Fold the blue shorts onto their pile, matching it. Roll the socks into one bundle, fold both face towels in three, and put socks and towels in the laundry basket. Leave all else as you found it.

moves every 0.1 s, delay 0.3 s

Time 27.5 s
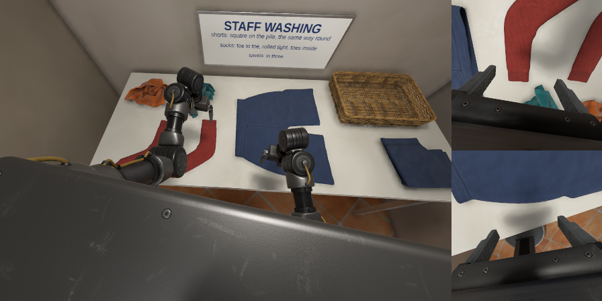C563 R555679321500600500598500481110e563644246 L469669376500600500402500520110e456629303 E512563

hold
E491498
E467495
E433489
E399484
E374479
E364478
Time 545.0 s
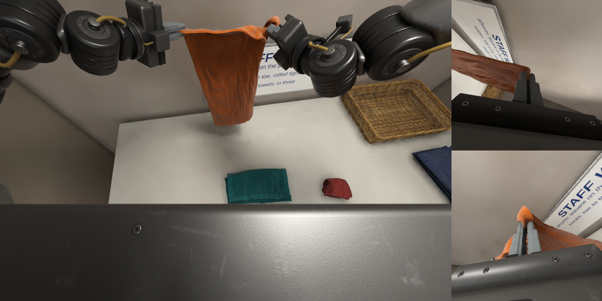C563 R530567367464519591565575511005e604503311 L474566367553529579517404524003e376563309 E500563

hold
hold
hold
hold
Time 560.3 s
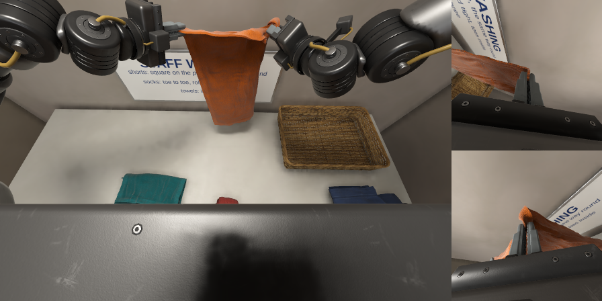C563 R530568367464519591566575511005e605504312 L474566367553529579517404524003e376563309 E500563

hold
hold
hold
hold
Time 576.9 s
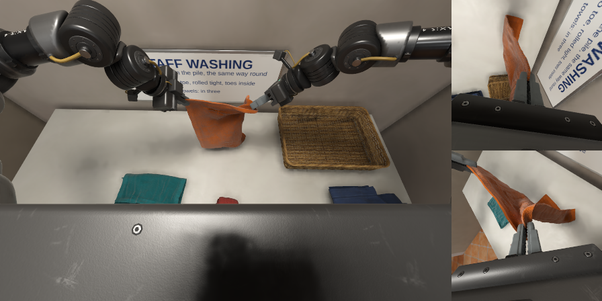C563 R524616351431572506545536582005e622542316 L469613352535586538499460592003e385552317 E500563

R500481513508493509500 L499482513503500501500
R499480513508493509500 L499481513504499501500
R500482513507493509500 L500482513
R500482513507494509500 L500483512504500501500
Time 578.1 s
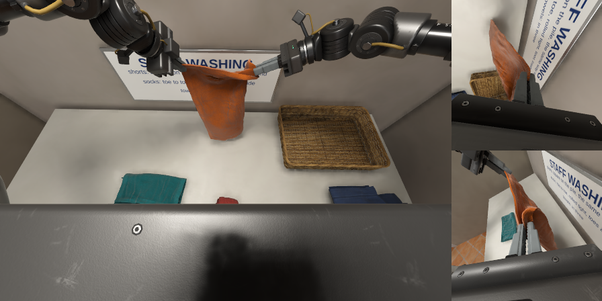C563 R523594367410542504512517598005e626547313 L469592367531581549499449586003e389537318 E500563

R499482510508497510500 L499483509503499500500
R500482510508497511500 L499483509
R500483509507497511500 L499484509503499501500
R500484508507497511500 L500484508
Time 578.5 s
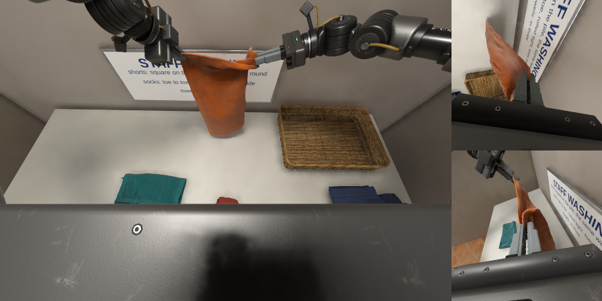C563 R523588371405530502505509599005e625551314 L469586371530580551499447585003e390531318 E500563

R500485507507498510500 L500485507502500501500
R501489505505499507500 L500490505
L500496502
hold
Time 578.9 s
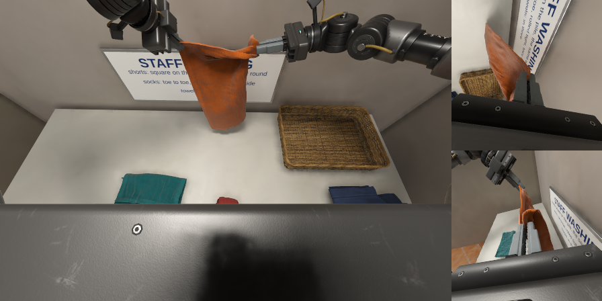C563 R523582374401516500500500600005e624556315 L469580374529579554499444583003e392528317 E500563

R499500499
hold
hold
hold
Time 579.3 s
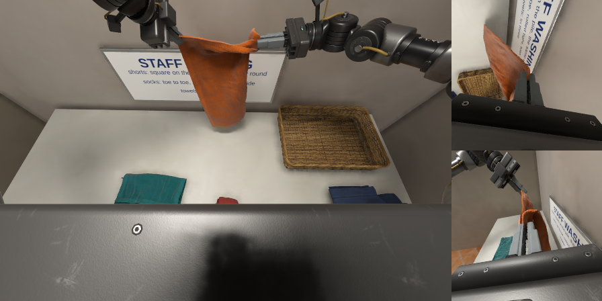C563 R523580375401512500500497600005e624557315 L469579375529579554499444583003e392527317 E500563

hold
hold
hold
hold
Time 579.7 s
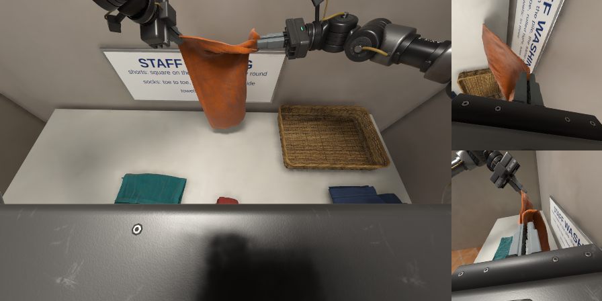C563 R523580375401512500500497600005e624557315 L469579375529579554499444583003e392527317 E500563

hold
hold
hold
hold
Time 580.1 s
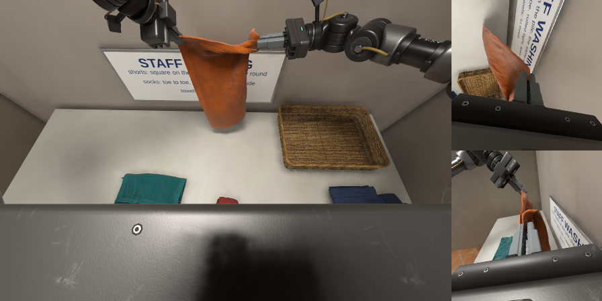C563 R523580375401512500500497600005e624557315 L469579375529579554499444583003e392527317 E500563

hold
R500501499 L500498499
R499507497500500499500 L503493497500499501500
R499514495499500499500 L506487495500498502500e511479499
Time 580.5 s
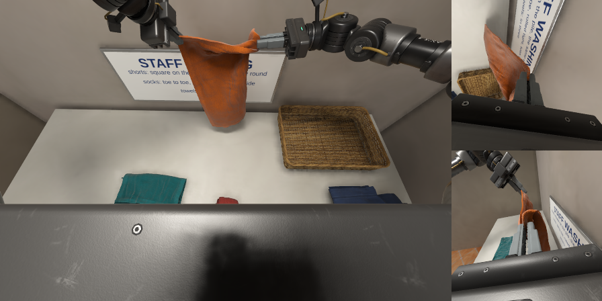C563 R523580375401512500500497600005e624557315 L469579375529579554499444583003e392527317 E500563

R498518494498500499500 L509483493500498503500e515470497
R497519493 L509483493501498503500e515466494
R495519493499499499500 L509485493501498503500e515470494
R494518494499499499500e496504503 L507486494500498503500e514475495
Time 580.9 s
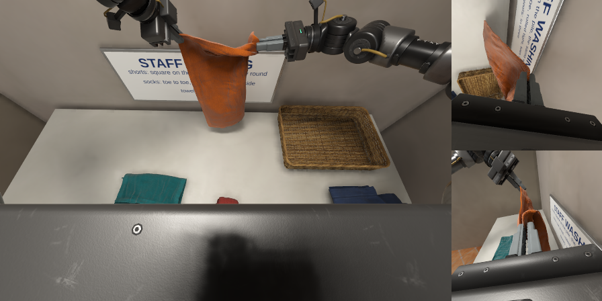C563 R523583374401513500500498600005e625558314 L470576374527579554499444583003e396521317 E500563

R492518496 L506487494e514480496
R491518496499500499500 L505488495500499502500e513481496
R491517496499500499500 L505490496500498502500e512482496
R492517496499500499500 L505490496501498502500e512484496
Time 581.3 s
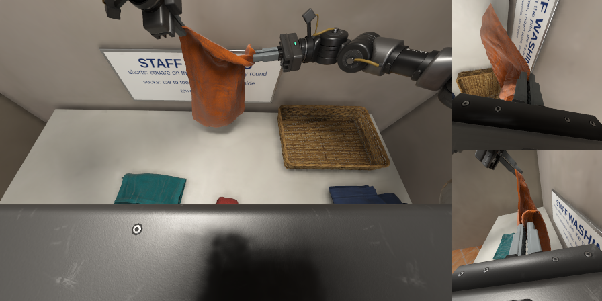C563 R521590372401514499499500600005e623560315 L473570372523580555499444583003e401511315 E500563

R491516496499500499500 L505491497501498502500e511487496
R489516496 L504492497500499502500
R486515496500500499500 L503492498500499502500
R485516497500499498500 L503493498500499502500e509487496
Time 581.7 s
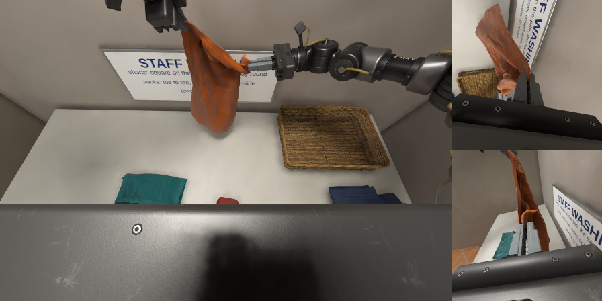C563 R518597371401515499500502600005e621564316 L475566370519581556499444583003e405505314 E500563

R483516497 L502493498e509485494
R482516498 L502494498501499501500e508486494
R480516497 L502495498501499501500e507491496
R480514498500500498510 L502495499501499501500
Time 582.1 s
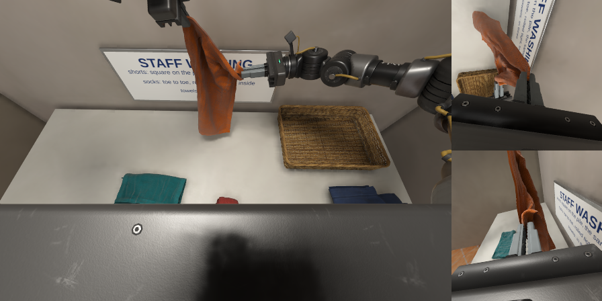C563 R512603369401516499499502600005e617567318 L477564369516582556499444583003e409500312 E500563

R487511499
L500497500
hold
R500498499501500500512 L501499499500500500500
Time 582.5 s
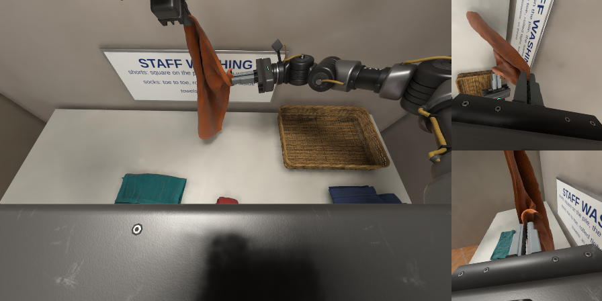C563 R504608368401516498499502600005e611570321 L478563369514582556499443582003e411498312 E500563

hold
R500499500500500500509
R502501501
R503502500500500500508
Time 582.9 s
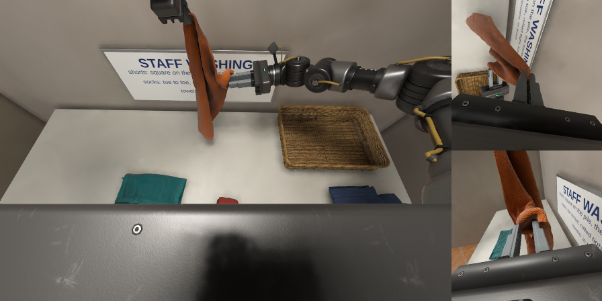C563 R504609368402517499499502600027e611570321 L478562369514582556499443582003e411498311 E500563

R507504499
R510506499500500500507
R515508500
R517510500500500500506
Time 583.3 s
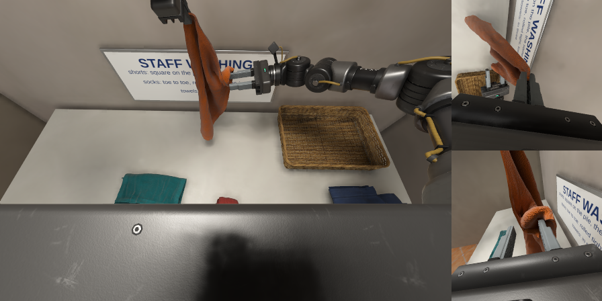C563 R505609368402517499499502600044e612570320 L478562369514582556499444583003e412498311 E500563

R520512500
R521514500
R525515500
R524515499
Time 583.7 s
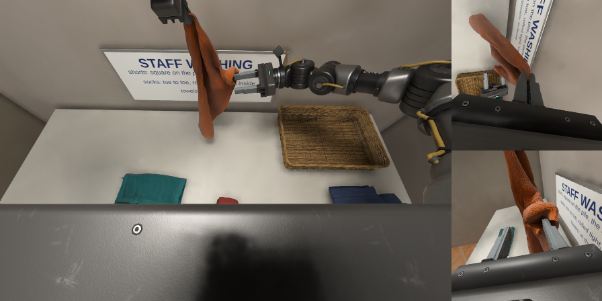C563 R510613369402517499499502600057e615572318 L478562369514582556499443583003e411498311 E500563

R517510499
R508505500500500500503
hold
hold
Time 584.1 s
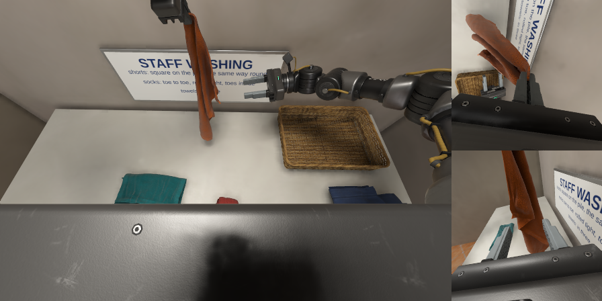C563 R519618369402517499499502600057e618574316 L478562369514582556499444583003e411498311 E500563

hold
hold
hold
hold
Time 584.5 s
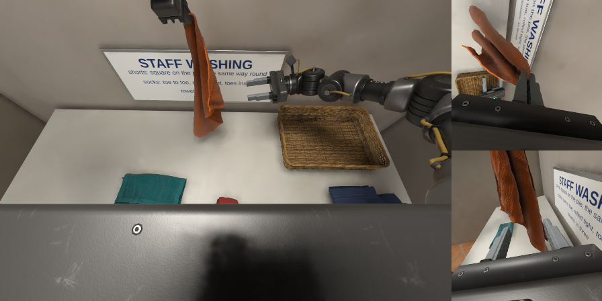C563 R520619369402517499499502600060e618574315 L478562369514582556499444583003e412498311 E500563

hold
hold
hold
hold
